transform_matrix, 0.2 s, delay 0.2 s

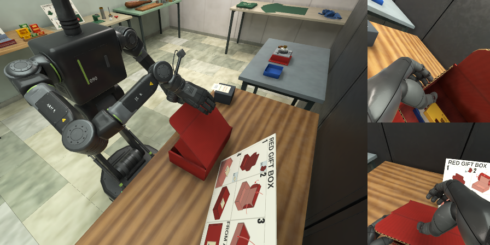R 522 131 274, 5 53 -85, 100 -2 5, 56, tips 15 11 125, 21 83 126, 4 83 126, -13 83 121, -27 85 109. L 514 232 132, 86 -47 -22, -48 -88 0, 24, tips 15 -28 124, 21 -66 125, 4 -66 125, -12 -66 122, -28 -68 109. Base. Camera 754 -370 712, -39 59 -71, 84 54 -1
right matrix: -0.013 0.999 0.049 0.522 0.850 -0.015 0.527 0.131 0.527 0.048 -0.848 0.274; gripper: 0.056; thumb: 0.015 0.011 0.125; index: 0.021 0.083 0.126; middle: 0.004 0.083 0.126; ring: -0.013 0.083 0.121; little: -0.027 0.085 0.109
left matrix: 0.198 -0.478 0.856 0.514 -0.105 -0.878 -0.466 0.232 0.974 0.002 -0.225 0.132; gripper: 0.024; thumb: 0.015 -0.028 0.124; index: 0.021 -0.066 0.125; middle: 0.004 -0.066 0.125; ring: -0.012 -0.066 0.122; little: -0.028 -0.068 0.109
base: 0.000 0.000 0.000

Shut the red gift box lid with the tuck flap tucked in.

right matrix: -0.012 0.999 0.049 0.521 0.850 -0.015 0.527 0.131 0.527 0.048 -0.849 0.274
left matrix: 0.199 -0.478 0.856 0.513 -0.106 -0.878 -0.466 0.235 0.974 0.002 -0.225 0.127; gripper: 0.012; thumb: 0.015 -0.035 0.124; index: 0.021 -0.065 0.126; middle: 0.004 -0.058 0.125; ring: -0.012 -0.058 0.122; little: -0.028 -0.060 0.109
